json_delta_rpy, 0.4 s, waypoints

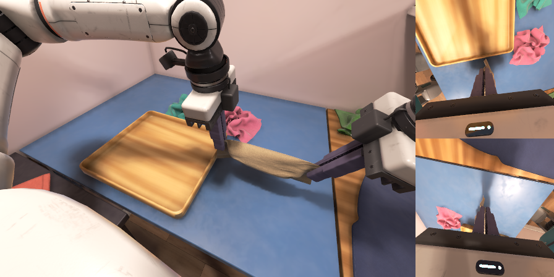R 439 -30 111, 14 34 -93, -97 -12 -19, 4. L 413 178 111, 20 -7 -98, 97 12 19, 4. Base. Head 32 42. Camera 141 44 397, 63 39 -67, 53 -85 0

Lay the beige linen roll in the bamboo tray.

{"right": {"position": {"x": -16.3, "y": 154.3, "z": 8.4}, "rotation": {"roll": 5.8, "pitch": -15.5, "yaw": 0.5}, "grip": 0.00}, "left": {"position": {"x": -16.0, "y": 155.2, "z": 8.4}, "rotation": {"roll": 2.4, "pitch": -15.4, "yaw": -0.6}, "grip": 0.01}, "head": {"pan": 0.2, "tilt": 0.0}}
